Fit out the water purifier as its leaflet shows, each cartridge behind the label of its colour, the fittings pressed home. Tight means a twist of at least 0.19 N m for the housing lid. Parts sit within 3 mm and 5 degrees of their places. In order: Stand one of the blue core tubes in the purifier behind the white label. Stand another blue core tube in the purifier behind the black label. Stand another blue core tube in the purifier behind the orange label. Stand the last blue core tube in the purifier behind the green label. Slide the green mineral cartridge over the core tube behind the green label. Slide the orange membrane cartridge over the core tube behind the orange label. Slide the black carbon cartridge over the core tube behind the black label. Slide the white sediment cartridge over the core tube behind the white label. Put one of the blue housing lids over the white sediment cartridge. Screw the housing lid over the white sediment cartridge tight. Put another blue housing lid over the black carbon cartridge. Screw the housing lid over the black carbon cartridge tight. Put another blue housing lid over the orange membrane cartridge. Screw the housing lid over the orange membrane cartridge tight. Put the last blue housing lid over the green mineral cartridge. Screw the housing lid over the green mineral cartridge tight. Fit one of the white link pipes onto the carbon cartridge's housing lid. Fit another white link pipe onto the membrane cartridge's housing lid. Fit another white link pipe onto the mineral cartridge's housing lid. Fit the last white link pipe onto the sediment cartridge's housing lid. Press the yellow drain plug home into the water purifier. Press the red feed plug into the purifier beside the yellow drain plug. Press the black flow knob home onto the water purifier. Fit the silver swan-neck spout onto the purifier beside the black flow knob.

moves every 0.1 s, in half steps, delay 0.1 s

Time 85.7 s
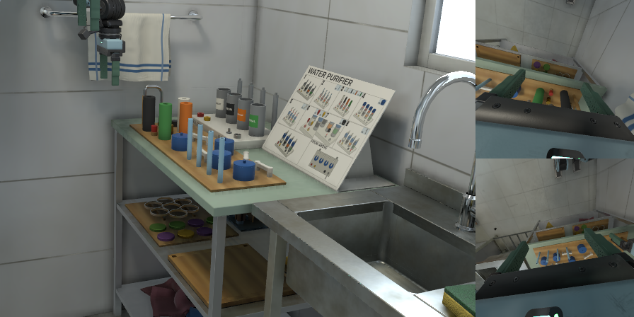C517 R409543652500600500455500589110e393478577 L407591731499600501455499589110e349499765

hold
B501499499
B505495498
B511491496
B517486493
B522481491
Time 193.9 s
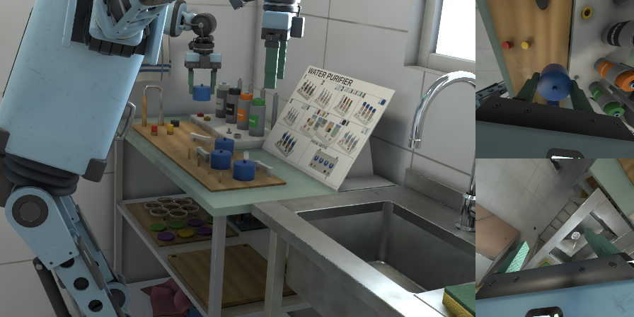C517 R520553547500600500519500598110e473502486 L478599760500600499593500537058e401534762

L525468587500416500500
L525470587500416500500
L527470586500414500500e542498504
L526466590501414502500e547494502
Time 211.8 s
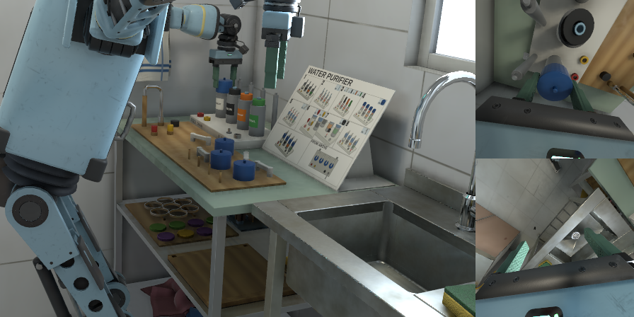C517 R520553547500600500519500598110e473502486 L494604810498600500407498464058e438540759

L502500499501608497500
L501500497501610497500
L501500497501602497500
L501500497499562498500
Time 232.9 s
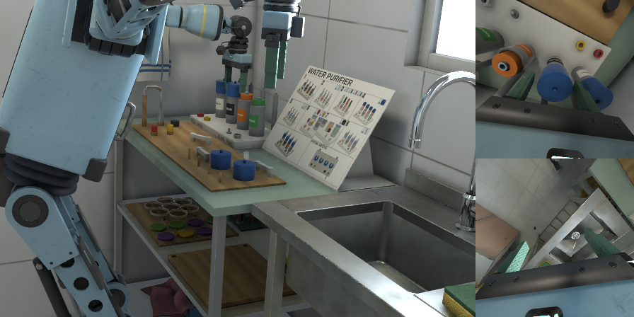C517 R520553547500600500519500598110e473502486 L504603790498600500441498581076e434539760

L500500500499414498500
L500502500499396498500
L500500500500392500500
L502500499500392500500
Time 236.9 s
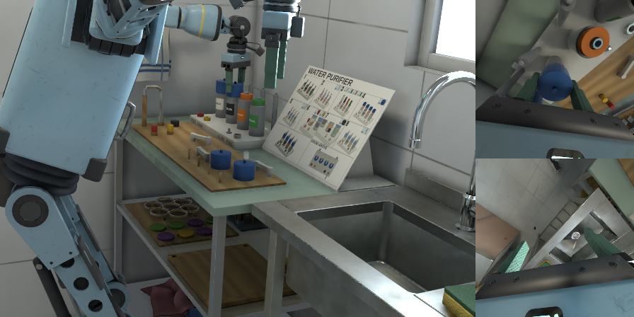C517 R520553547500600500519500598110e473502486 L504604790500600500427500431058e433539760

L501500497501610502500
L501500497501608502500
L501500496501608502500
L501500496501610502500
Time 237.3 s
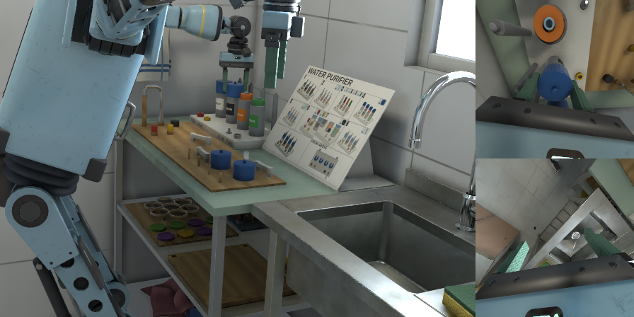C517 R520553547500600500519500598110e473502486 L504604790499600499400499506058e434540760

L501500496501610502500
L499500496501608502500
L499500496501600502500e502494499
L499500496501564502500
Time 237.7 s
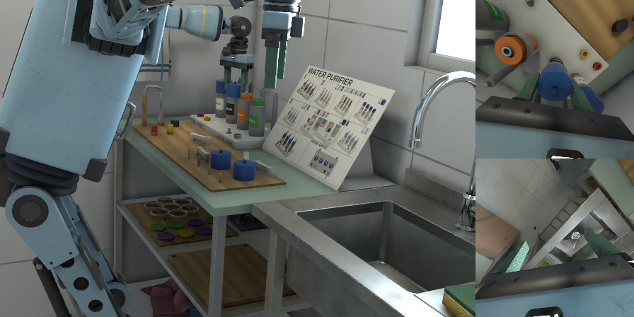C517 R520553547500600500519500598110e473502486 L504604790499600500434499575058e434540760

hold
hold
hold
L499500498501500502518
hold
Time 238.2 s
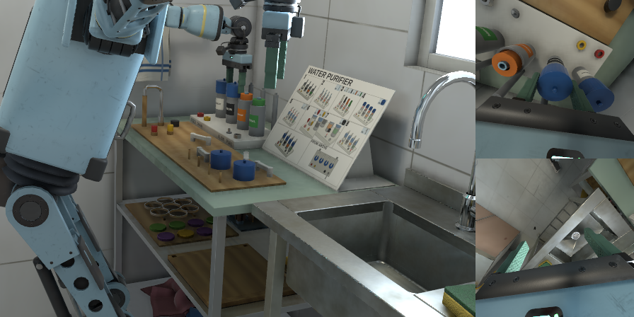C517 R520553547500600500519500598110e473502486 L504604790499600500443500582058e434539760

hold
hold
L500500500500492500500
L500500500502454499500
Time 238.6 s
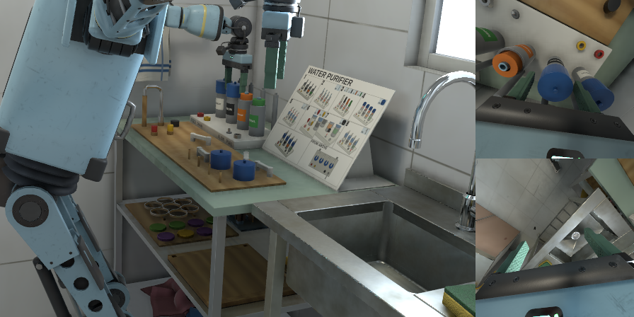C517 R520553547500600500519500598110e473502486 L504604790498600500442499582076e434539760

L500500500502414499500
L500500500500396500500
L500500500500392500500
L500500500500392500500
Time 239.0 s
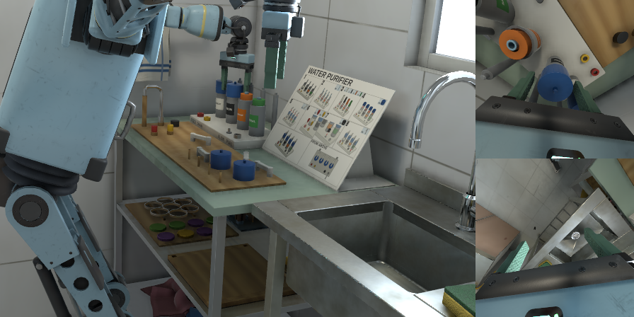C517 R520553547500600500519500598110e473502486 L504604790498600500405498532076e434540760

L500500500500392500500
L500500500499392498500
L500500500501392497500e492494503
L500500500500392500500
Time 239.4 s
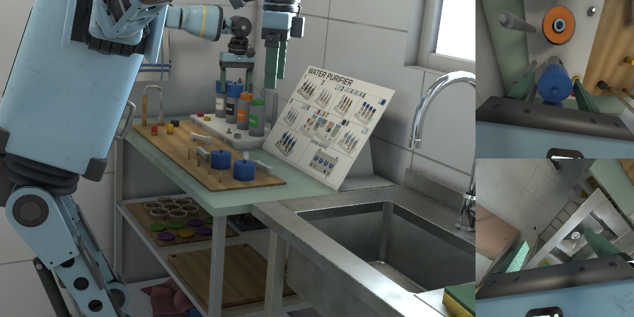C517 R520553547500600500519500598110e473502486 L504604790499600499412499453076e433540760

L500500500500392500500
L500500500500392500500
L500500500500392500500
L500500500500392500500
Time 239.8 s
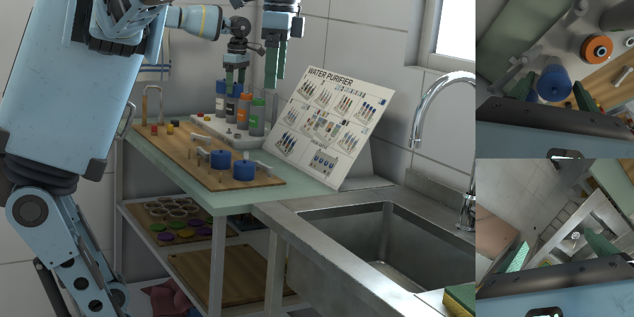C517 R520553547500600500519500598110e473502486 L504604790500600500474500403076e433540760

L500500500502392499500
L500500500502392499500
L500500500500390500500e500494500
L498500501500390500500
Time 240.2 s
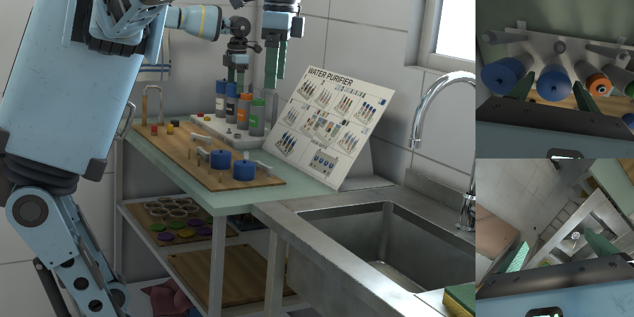C517 R520553547500600500519500598110e473502486 L504604790500600501553501415076e433540760

L501498502500392500500
L500500500500392500500
L500502500500392500500
L498502501500392500500
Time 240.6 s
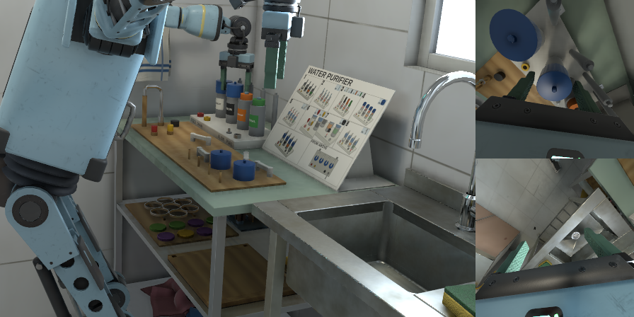C517 R520553547500600500519500598110e473502486 L504604790499600501598501481076e433540760

L500500500500400500471
L500498500500438500500
L500500500500478500500
L500500500
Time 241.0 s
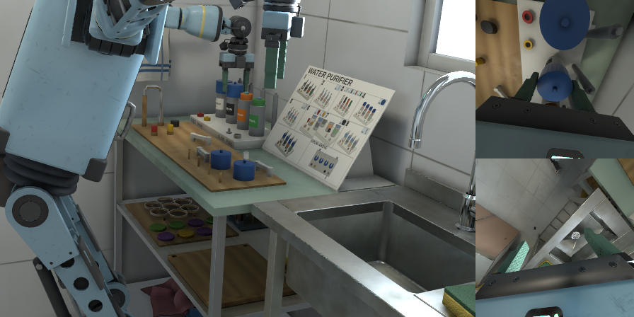C517 R520553547500600500519500598110e473502486 L504604790499600501593501538058e433540760

L500500500500508500500
L500500500500546500500
L500500500500586500500
L500500500500604500500
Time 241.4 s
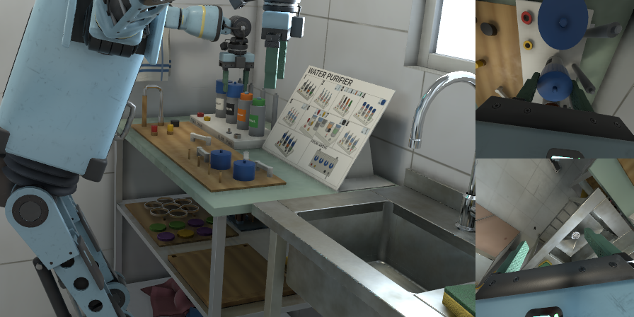C517 R520553547500600500519500598110e473502486 L504604790499600501599501515058e433540760

L500500500500608500500e498492501
L500500500500608500500
L500500500500608500500
L502500499500608500500
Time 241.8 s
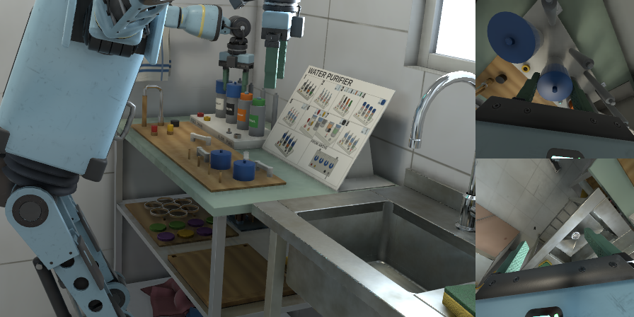C517 R520553547500600500519500598110e473502486 L504604790500600501579501439058e433539760

L502500499500608500500
L502500499500610500500
L501500497500610500500
L501500497500608500500
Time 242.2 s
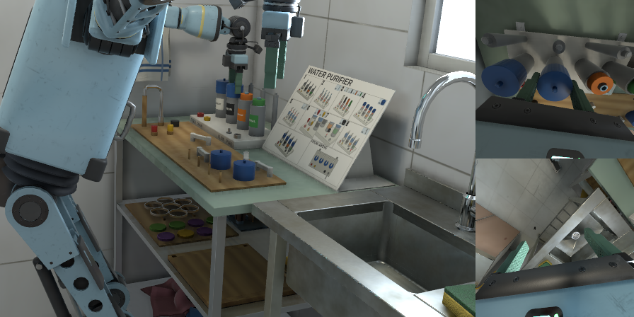C517 R520553547500600500519500598110e473502486 L504604790500600500510500400058e433540760

L501500497501608502500
L501500497501608502500
L501500497501608502500e506494500
L501500497501610502500
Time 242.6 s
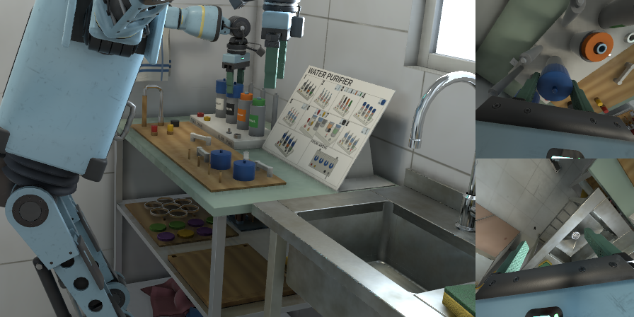C517 R520553547500600500519500598110e473502486 L504604790500600500435500424058e433540760

L501500497501610502500
L501500497501608502500
L501500497501608502500
L501500497501610502500
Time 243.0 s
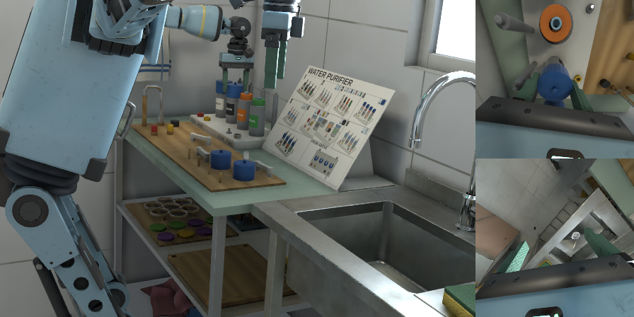C517 R520553547500600500519500598110e473502486 L504604790499600499400499496058e434540760

L499500498501610502500
L499500498501608502500
L499500498501600502500
L499500498501564502500
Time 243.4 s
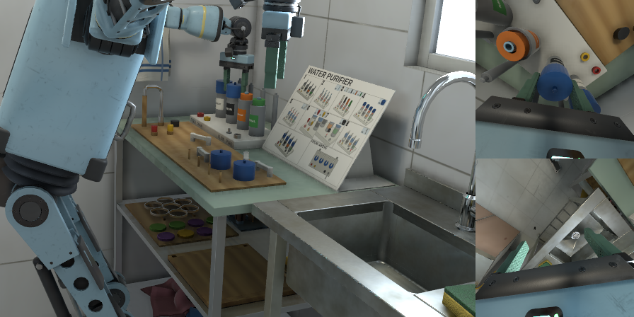C517 R520553547500600500519500598110e473502486 L504604790499600500428499570058e434540760

hold
hold
hold
L499500498501500502518
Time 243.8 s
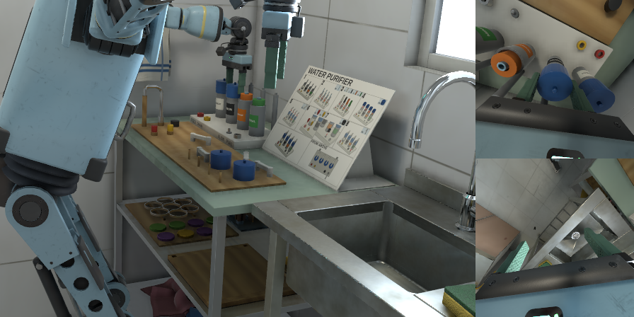C517 R520553547500600500519500598110e473502486 L504604790499600500443499582058e434540760

hold
L499500498
hold
L500500500500476500500
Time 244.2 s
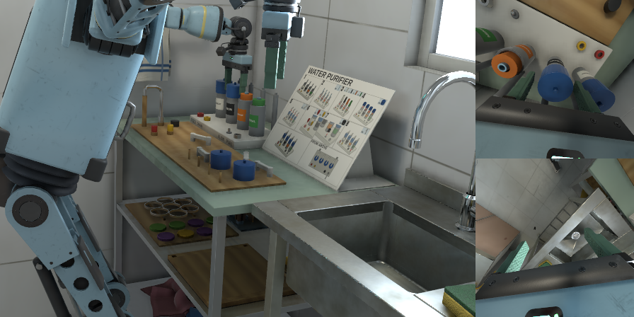C517 R520553547500600500519500598110e473502486 L504604790498600500443499582076e434540760

L500500500502432499500e498494501
L500500500502402499500
L500500500500392500500
L500502500500392500500
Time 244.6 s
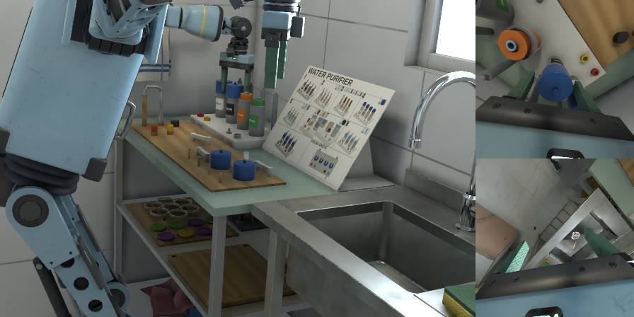C517 R520553547500600500519500598110e473502486 L504604790498600500405498532076e434540760

L500500500499392498500
L500500500499392498500
L500500500500392500500
L500500500500392500500
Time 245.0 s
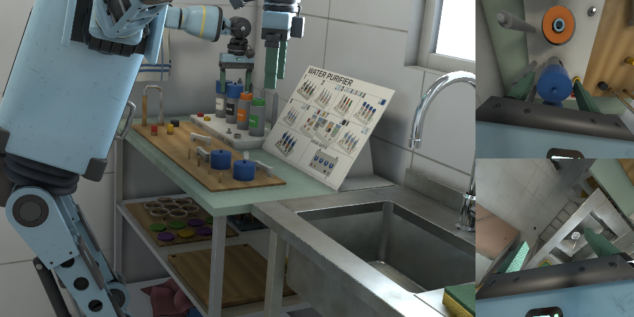C517 R520553547500600500519500598110e473502486 L504604790499600499412499453076e434540760

L500500500500392500500e496494501
L500500500500392500500
L500498500502392499500
L500500500502392499500
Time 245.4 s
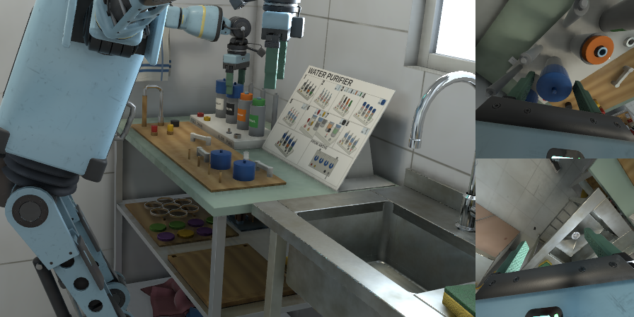C517 R520553547500600500519500598110e473502486 L504604790500600500474500403076e433540760

L501500502500392500500
L501500502500392500500
L500500500500392500500
L500500500500392500500
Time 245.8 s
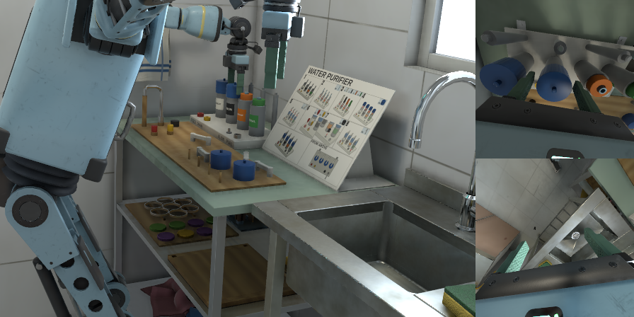C517 R520553547500600500519500598110e473502486 L504604790500600500552501415076e433540760

L498500501500390500500
L500500500500390500500e497494499
L500500500500392500500
L500500500502392499500
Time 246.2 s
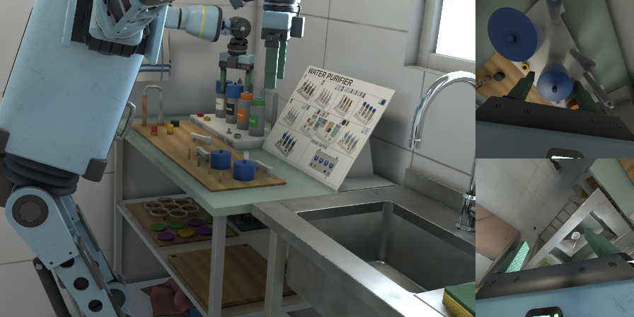C517 R520553547500600500519500598110e473502486 L504604790499600501598501481076e433540760

L500502500500392500500
L500500500500416500471
L500500500500460500500
hold
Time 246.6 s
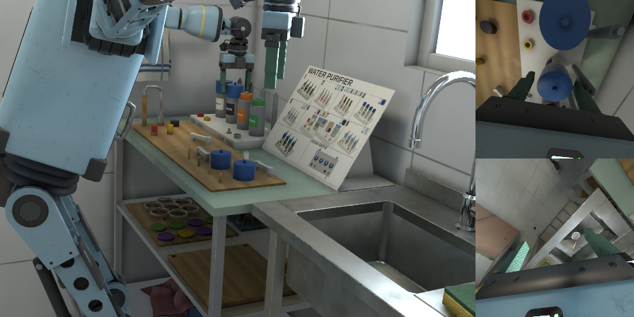C517 R520553547500600500519500598110e473502486 L504605790499600501593501538062e433540760

hold
L500500500500500500500
hold
L500500500500524500500
L500500500500568500500
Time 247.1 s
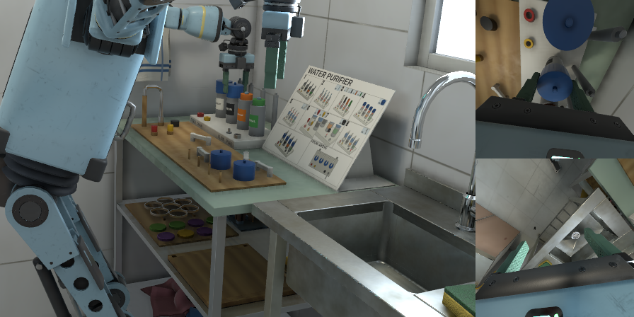C517 R520553547500600500519500598110e473502486 L504605790499600501595501532058e433540760

L500500500500598500500
L500500500500608500500
L500500500500608500500
L500500500500608500500e501492502
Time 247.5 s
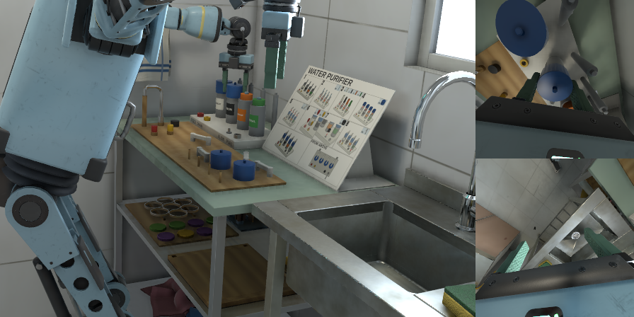C517 R520553547500600500519500598110e473502486 L504605790500600501590501457058e433541760

L500500500500608500500
L502500499501608502500
L502500499501608502500
L502500499501610502500
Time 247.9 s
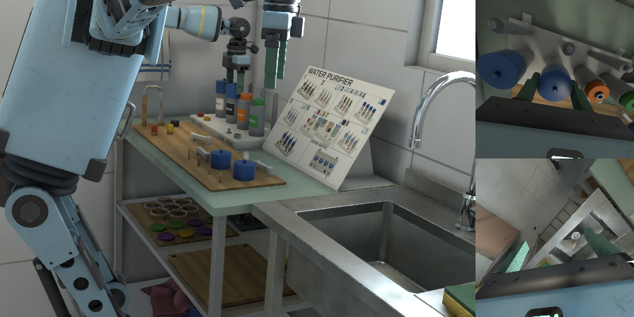C517 R520553547500600500519500598110e473502486 L504605790500600500530500405058e433540760

L502500499501610502500
L501500497501608502500
L501500497501608502500
L501500497501610502500
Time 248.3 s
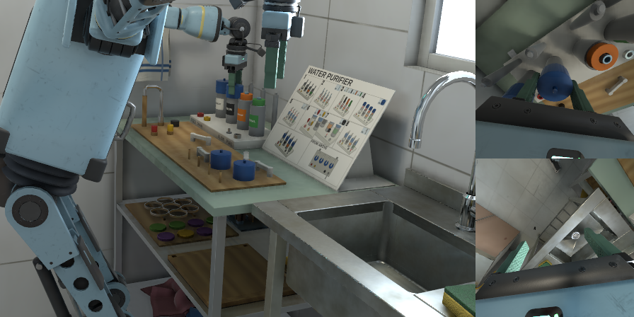C517 R520553547500600500519500598110e473502486 L504605790500600500451500413058e433540760

L501500497501610502500
L501500497501608502500
L501500497501608502500e504494499
L501500497501608502500
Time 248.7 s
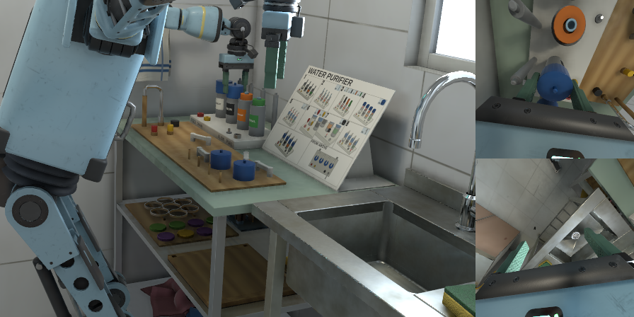C517 R520553547500600500519500598110e473502486 L504605790499600499403499476058e434540760

L501500496501610502500
L501500496500610500500
L501500496500608500500
L499500496501608502500
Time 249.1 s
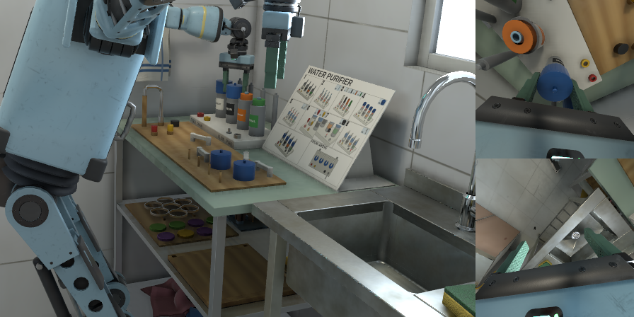C517 R520553547500600500519500598110e473502486 L504605790499600499416499554058e434540760

L499500496500586500500
L499500498500544500500
hold
L502500499
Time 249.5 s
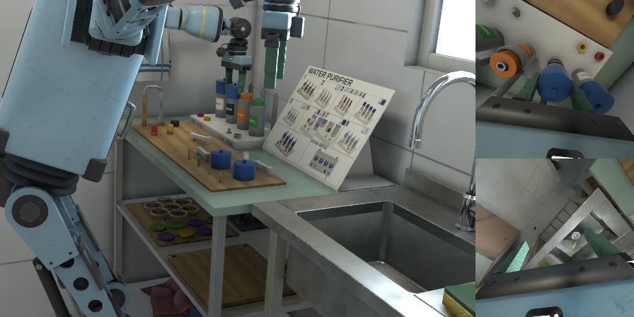C517 R520553547500600500519500598110e473502486 L504605790498600499440500580058e434540760

hold
L502500499502508499518
hold
hold
hold
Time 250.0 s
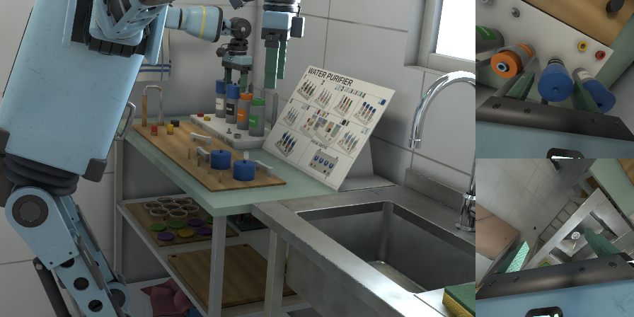C517 R520553547500600500519500598110e473502486 L504605790499600500442499581076e434540760

hold
hold
L500482500
L500462500
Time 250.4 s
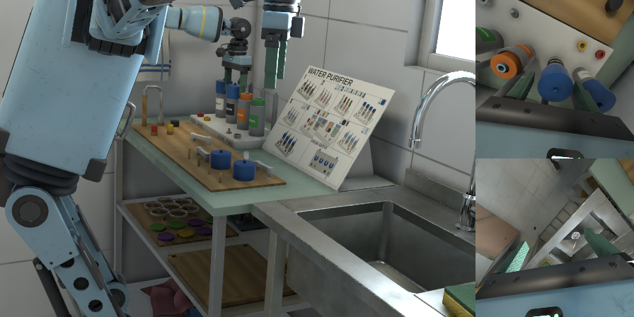C517 R520553547500600500519500598110e473502486 L504604790499600500443499582076e433540760

L499438496
L498426490498498501504
L498432465498492501500
L496452436501482502500e472478506
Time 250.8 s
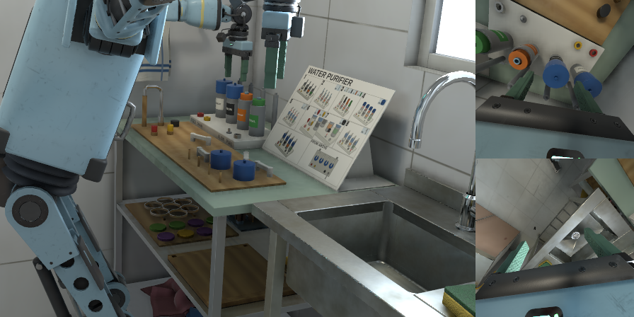C517 R520553547500600500519500598110e473502486 L504589786499600500440499580080e431535761

L495472408501460502500
L496490393500440500500
L493504392498428501500
L494512396498424501500
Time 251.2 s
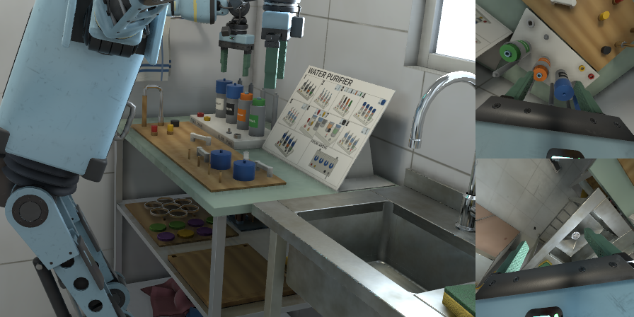C517 R520553547500600500519500598110e473502486 L502586765499600500414499551080e425534762

L496516400498422501500
L496518400497420499500
L494518402499420498500
L495518404500420500500
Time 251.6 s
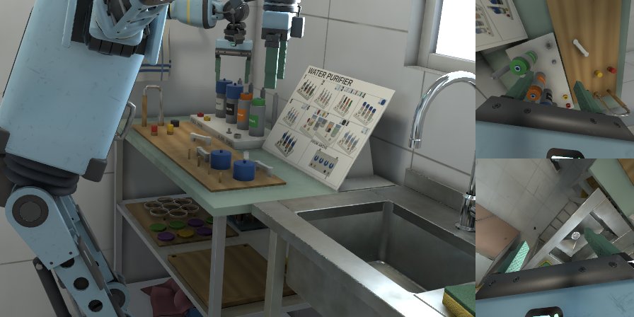C517 R520553547500600500519500598110e473502486 L500589744499600500400499494080e425535762

L496518406498418501500e522502496
L496520406498418501500e528504494
L496518406499420498500e531506493
L494518407500420500500
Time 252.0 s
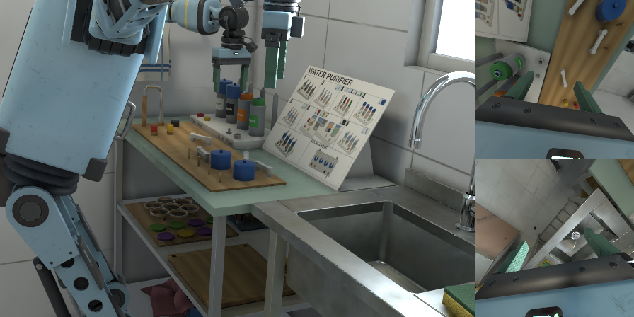C517 R520553547500600500519500598110e473501486 L499593723500600500422500438080e431537761

L495516408500422500500
L496520406500422500500
L495524404498422501500
L496530400498424501500
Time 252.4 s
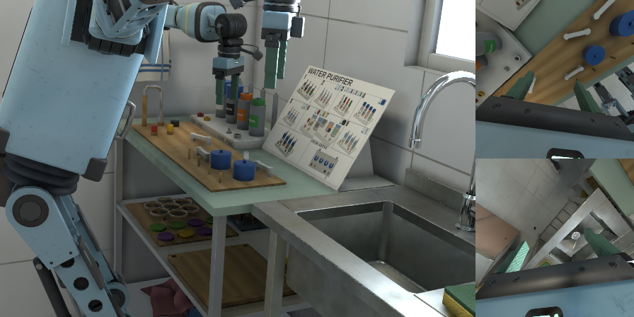C517 R520553547500600500519500598110e473501486 L497598702499600500469500405080e442541757

L495538391500426500500e574528465
L493550392500434500500e575534456
L495564410500456500500
L496570436500478500500
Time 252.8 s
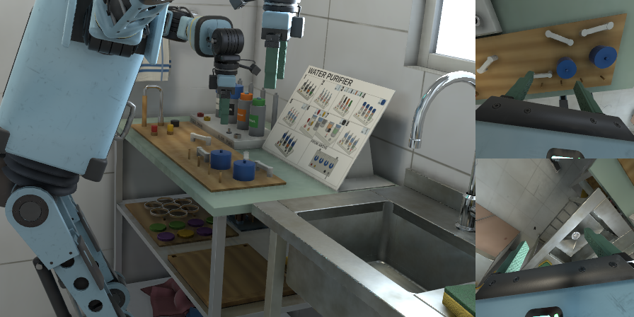C517 R520553547500600500519500598110e473501486 L495608680499600500514500401080e457549748

L497562467
L498544490499498498500
L500526500
L500512500
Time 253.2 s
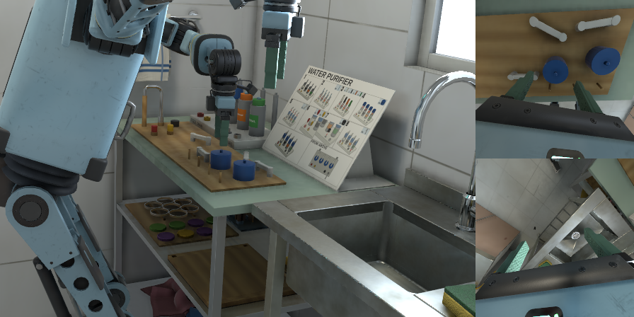C517 R520553547500600500519500598110e473502486 L495619676499600500518500402080e459555744

L502504499
L500502500
hold
hold
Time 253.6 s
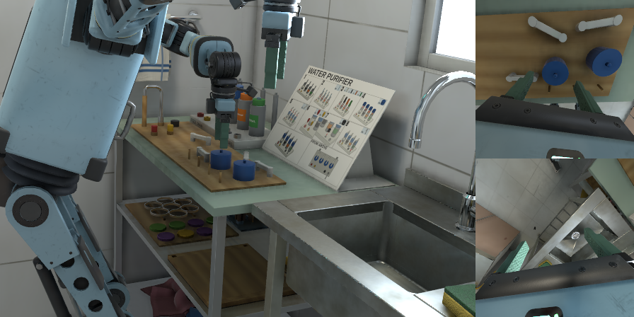C517 R520553547500600500519500598110e473502486 L495619676500600500518500402080e459555744

hold
L503512501
L504528501500498500500
L504540499
L502544499
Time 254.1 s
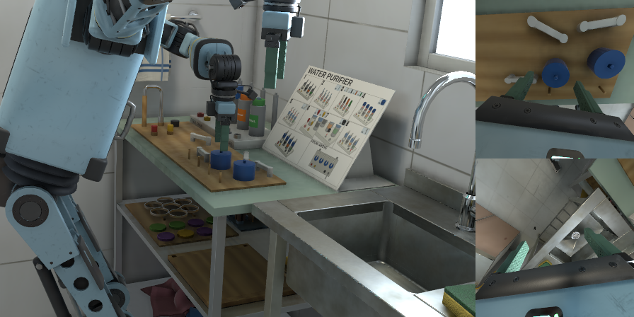C517 R520553547500600500519500598110e473502486 L495623676500600500519500402080e459558743

L500538500
L501526502
L500516500
L500510500
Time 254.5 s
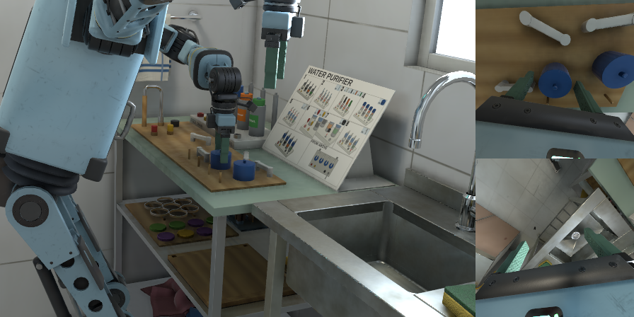C517 R520553547500600500519500598110e473502486 L495631676499600500519500402080e458561743

L502506499
hold
L500500500
L498500501500500500460
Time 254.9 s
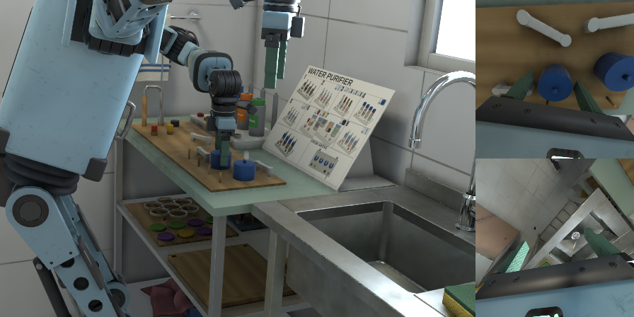C517 R520553547500600500519500598110e473502486 L496632676500600500519500402080e458561742

L500500500500500500460
L500500500500500500460
L500500500500500500460e503494503
L500500500500500500490
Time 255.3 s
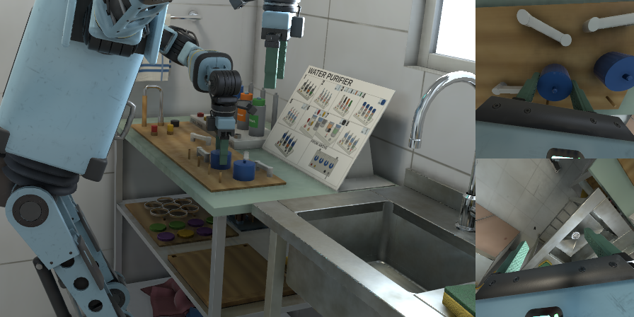C517 R520553547500600500519500598110e473502486 L495632676500600500519500402058e459561743

L500500500500500500490
L500500500500500500490
hold
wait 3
L500480500
